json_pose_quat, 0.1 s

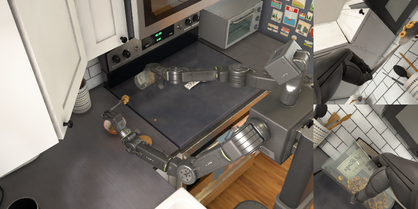R 756 113 188, 57 0 -82, 82 7 57, 76, tips 13 -6 104, 17 84 105, 3 82 107, -11 83 103, -23 89 85. L 694 437 175, 98 21 -3, -5 12 -99, 0, tips 13 -32 104, 18 -43 106, 4 -43 104, -11 -41 102, -23 -40 92. Camera -360 982 1293, 57 -46 -68, -66 -75 -4
{"right": {"position": [0.756, 0.113, 0.188], "rotation": [0.221, 0.651, 0.698, 0.202], "gripper": 0.076, "thumb": [0.013, -0.006, 0.104], "index": [0.017, 0.084, 0.105], "middle": [0.003, 0.082, 0.107], "ring": [-0.011, 0.083, 0.103], "little": [-0.023, 0.089, 0.085]}, "left": {"position": [0.694, 0.437, 0.175], "rotation": [0.570, -0.525, 0.487, -0.403], "gripper": 0.000, "thumb": [0.013, -0.032, 0.104], "index": [0.018, -0.043, 0.106], "middle": [0.004, -0.043, 0.104], "ring": [-0.011, -0.041, 0.102], "little": [-0.023, -0.040, 0.092]}}

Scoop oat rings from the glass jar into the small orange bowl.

{"right": {"position": [0.756, 0.112, 0.189], "gripper": 0.061, "thumb": [0.015, 0.044, 0.100], "index": [0.017, 0.058, 0.107], "middle": [0.003, 0.058, 0.103], "ring": [-0.011, 0.080, 0.104]}, "left": {"position": [0.689, 0.470, 0.166], "rotation": [0.576, -0.530, 0.484, -0.391], "thumb": [0.014, -0.057, 0.092], "index": [0.015, -0.023, 0.096], "middle": [0.004, -0.041, 0.103], "ring": [-0.009, -0.035, 0.099]}}
